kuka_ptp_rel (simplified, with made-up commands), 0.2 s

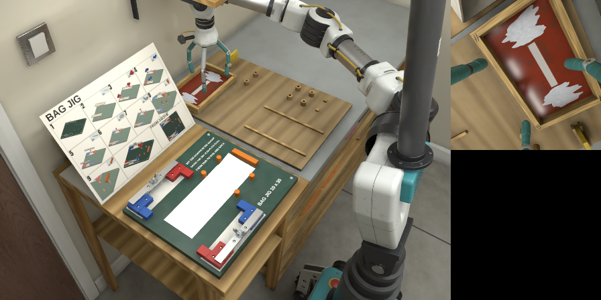R joints 109 35 -86 50 -90 100 -100, 745 -274 86, -1 1 -100, 42 -91 -2, 125, tips 0 -69 200, 59 34 200, -59 35 200. Torso joints 195. Base. Camera 56 705 1004, 36 -57 -73, -85 -53 -1

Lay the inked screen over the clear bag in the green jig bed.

PTP_REL {A1 -0.24, A2 -0.82, A3 -0.09, A4 -1.99, A5 -0.18, A6 -0.32, A7 -1.41}
GRIP(125.2)
